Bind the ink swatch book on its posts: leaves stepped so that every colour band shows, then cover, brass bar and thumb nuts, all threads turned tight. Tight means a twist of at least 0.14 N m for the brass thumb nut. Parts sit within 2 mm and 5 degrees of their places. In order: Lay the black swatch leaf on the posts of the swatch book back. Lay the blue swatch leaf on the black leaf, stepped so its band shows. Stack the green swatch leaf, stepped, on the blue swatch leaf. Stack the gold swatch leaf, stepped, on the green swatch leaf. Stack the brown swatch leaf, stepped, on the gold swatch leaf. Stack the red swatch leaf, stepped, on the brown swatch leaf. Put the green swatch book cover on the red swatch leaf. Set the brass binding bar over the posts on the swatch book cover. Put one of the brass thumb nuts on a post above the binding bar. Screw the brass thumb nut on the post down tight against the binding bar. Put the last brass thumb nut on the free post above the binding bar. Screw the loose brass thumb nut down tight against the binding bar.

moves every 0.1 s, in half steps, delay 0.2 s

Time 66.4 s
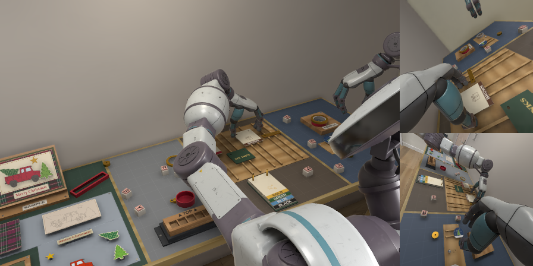C531 R629665559500600500401500516039t522528653i533588654m509588654e721635473 L534697582501600501410501457090t521497654i534387655m510387655e492656465

hold
hold
L503504499
L504510495
L503522497
L502528501503500499500
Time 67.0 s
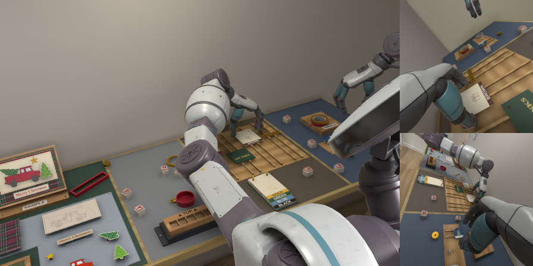C531 R629665559500600500401500516039t522528653i533588654m509588654e721635473 L535697582500600500410500457090t521497654i534387655m510387655e493655466

L501522503
L499512502m500502500
L499504502t500497500i500503500m500505500
Lt500493500i500507500
Lt500492500i500503500m500505500
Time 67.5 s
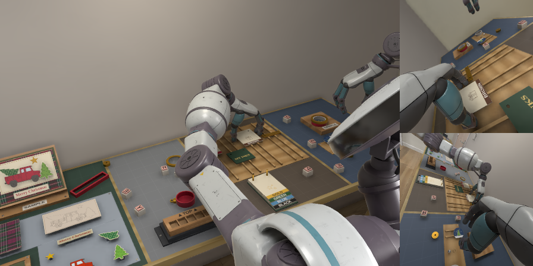C531 R628665560500600500401500516039t522528653i533588654m509588654e721635473 L535702582500600502410501457090t521497654i534387655m510387655e493659465

Lt500497500i500503500m500504500
Lt500497500i500503500
Lt500502500m499500500
Lt500501500i500498500m500501500
hold
